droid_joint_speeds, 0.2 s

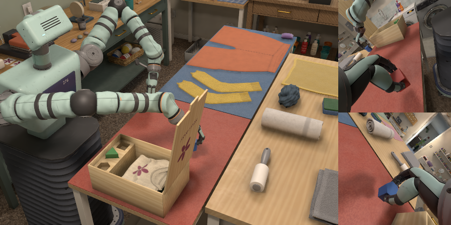R joints 115 11 -108 54 101 -53 77, 633 118 96, 5 1 -100, 97 25 5, 34, tips 13 15 104, 17 61 105, 4 62 105. L joints 51 123 -71 130 164 -42 -55, 309 337 80, -16 -18 -97, -63 78 -4, 32, tips 13 -15 104, 17 -60 105, 3 -60 105. Torso joints 220. Base. Camera 1074 -869 1004, -39 71 -58, 89 46 -3

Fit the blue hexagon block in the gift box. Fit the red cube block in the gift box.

[0.13, 0.19, 0.11, 0.24, 0.05, -0.06, -0.10, 0.76, 0.000, 0.000, 0.000, 0.000, 0.000, 0.000, 0.000, 0.000, 0.000, 0.15, 0.03, 0.04, -0.01, 0.05, -0.19, 0.19, 0.79, 0.000, 0.000, 0.000, 0.000, 0.000, 0.000, 0.000, 0.000, 0.000, 0.000, 0.000, 0.000, 0.00]
